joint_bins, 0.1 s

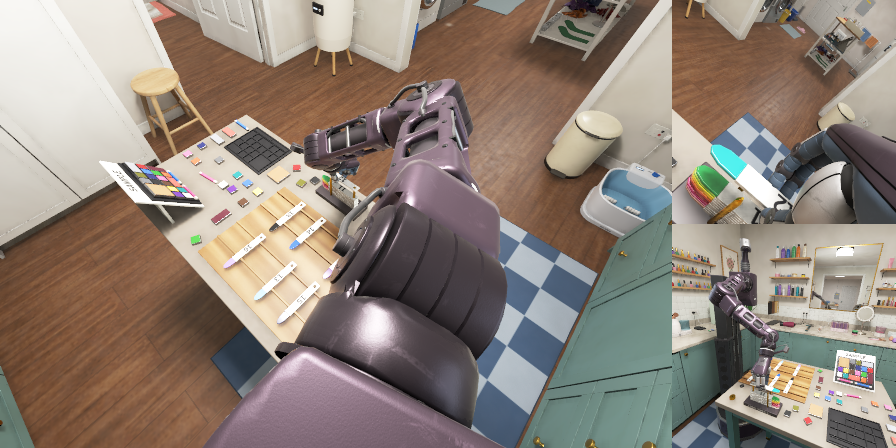R joints 19 78 -56 82 42 -68 128, 320 -583 96, 5 -2 -100, -23 -97 1, 14, tips 13 26 104, 20 53 105, 6 52 105, -9 35 47, -18 35 43. Torso joints 818. Base. Head -64 56. Camera 82 -67 707, 24 -50 -83, -90 -44 0

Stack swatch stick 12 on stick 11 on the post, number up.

128 126 128 126 127 129 128 0 128 128 128 128 128 128 128 128 128 128 128 128 128 128 128 128 128 128 128 128 128
